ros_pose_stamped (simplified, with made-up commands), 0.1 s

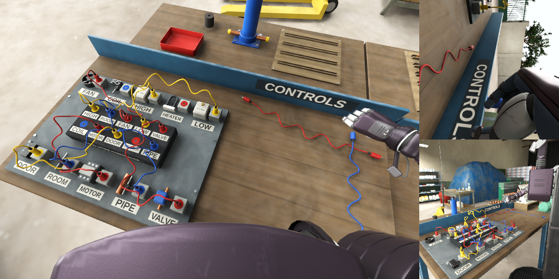R 429 -432 129, 72 -19 -67, 40 90 18, 16, tips 13 19 105, 13 59 106, 5 37 62, -8 34 56, -17 32 50. Base. Head 0 62. Camera 114 -4 611, 47 0 -88, 0 -100 0
pose: {position: {x: 0.4294, y: -0.4315, z: 0.1287}, orientation: {x: 0.223, y: 0.885, z: -0.002, w: 0.409}}
gripper: {position: 0.0163}
thumb: {thumb_x: 0.0127, thumb_y: 0.0193, thumb_z: 0.1046}
index: {index_x: 0.0129, index_y: 0.0595, index_z: 0.1058}
middle: {middle_x: 0.0054, middle_y: 0.0369, middle_z: 0.0619}
ring: {ring_x: -0.0081, ring_y: 0.0343, ring_z: 0.0556}
little: {little_x: -0.0175, little_y: 0.0325, little_z: 0.0501}
base: {forward: 0.0000, left: 0.0000, turn_left: 0.000}
head: {pan: -0.001, tilt: 1.083}

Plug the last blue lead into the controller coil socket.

pose: {position: {x: 0.4267, y: -0.4732, z: 0.0907}, orientation: {x: 0.163, y: 0.884, z: -0.046, w: 0.435}}
gripper: {position: 0.0164}
thumb: {thumb_x: 0.0126, thumb_y: 0.0188, thumb_z: 0.1047}
index: {index_x: 0.0125, index_y: 0.0599, index_z: 0.1056}
middle: {middle_x: 0.0054, middle_y: 0.0371, middle_z: 0.0613}
little: {little_x: -0.0172, little_y: 0.0324, little_z: 0.0501}
head: {pan: 0.002, tilt: 1.082}
